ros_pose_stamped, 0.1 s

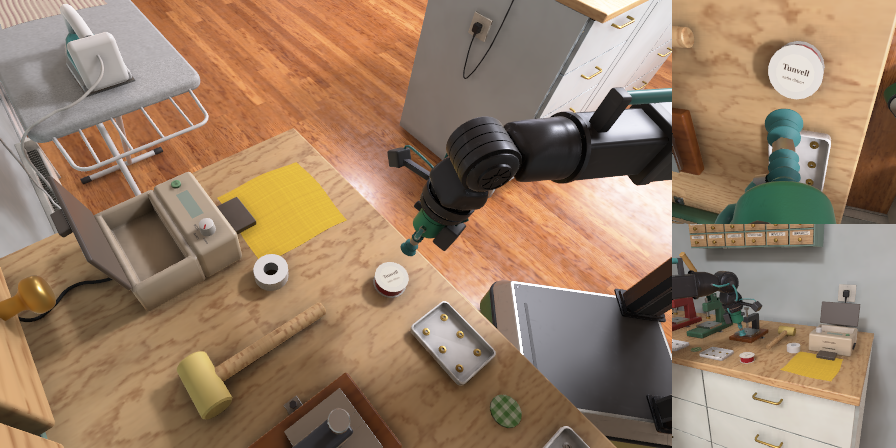R 726 220 104, 25 8 -97, -49 -85 -20, 40. Camera 817 568 613, 3 -59 -80, -99 -13 6
pose: {position: {x: 0.7256, y: 0.2196, z: 0.1043}, orientation: {x: -0.955, y: 0.266, z: -0.109, w: 0.073}}
gripper: {position: 0.0400}

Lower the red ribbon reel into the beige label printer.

pose: {position: {x: 0.7331, y: 0.2218, z: 0.0792}, orientation: {x: -0.963, y: 0.264, z: -0.044, w: 0.032}}
